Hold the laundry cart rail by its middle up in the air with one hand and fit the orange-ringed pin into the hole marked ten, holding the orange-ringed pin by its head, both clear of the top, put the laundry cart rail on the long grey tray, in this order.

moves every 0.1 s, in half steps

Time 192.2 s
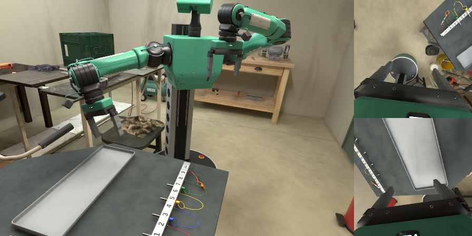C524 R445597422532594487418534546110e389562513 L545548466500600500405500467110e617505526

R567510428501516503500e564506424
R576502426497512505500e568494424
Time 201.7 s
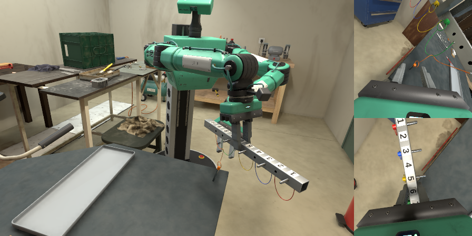C524 R548578383512597477412500452025e490532475 L544605414477552418413451494042e624552520

hold
hold
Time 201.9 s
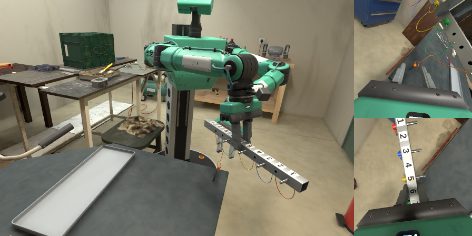C524 R548578383512597477412500452025e490532475 L544605414477552418413451494042e624552520

hold
hold
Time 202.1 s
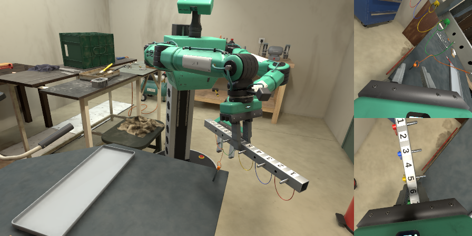C524 R548578383512597477412500452025e490532475 L544605414477552418413451494042e624552520

hold
hold
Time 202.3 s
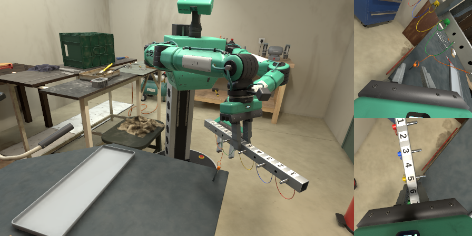C524 R548578383512597477412500452025e490532475 L544605414477552418413451494042e624552520

hold
hold
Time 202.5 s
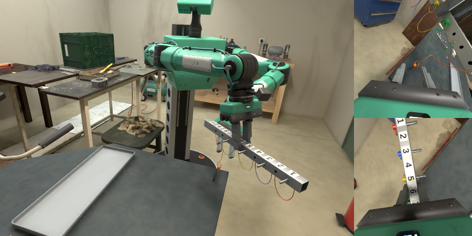C524 R548578383512597477412500452025e490532475 L544605414477552418413451494042e624552520

hold
hold
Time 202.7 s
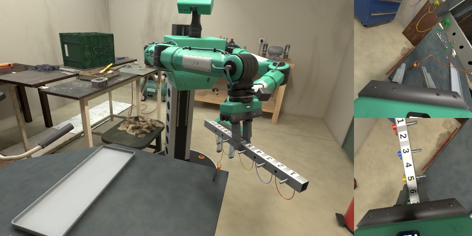C524 R548578383512597477412500452025e490532475 L544605414477552418413451494042e624552520

hold
hold
hold
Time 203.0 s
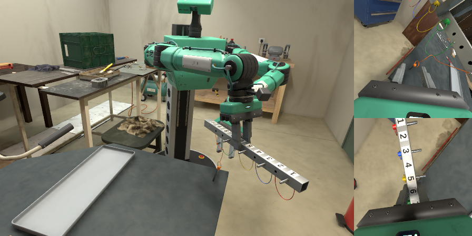C524 R548578383512597477412500452025e490532475 L544605414477552418413451494042e624552520

L498500499497502496500
L495502496496504494500
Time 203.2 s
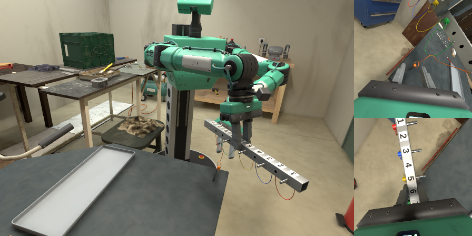C524 R548578383512597477412500452025e490532475 L544605414477551417412453495042e624552520

L488506492495506488500
L485508486494510481500
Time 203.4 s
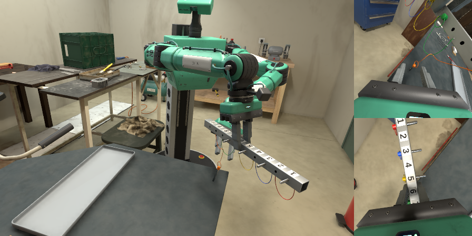C524 R548578383512597477412500452025e490532475 L542606412477551417409458499042e622552519

L482512478494512477500
L482512473494514477500
